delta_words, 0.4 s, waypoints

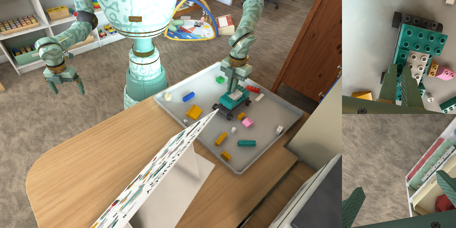R -451 620 694, 0 100 0, 100 0 -2, 110. L 259 562 656, 4 100 -5, 66 -7 -75, 9. Base. Camera 1440, 1 74 67, 100 -1 0

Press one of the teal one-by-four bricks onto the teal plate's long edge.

R right 0 L right 0 open 15 B500500500
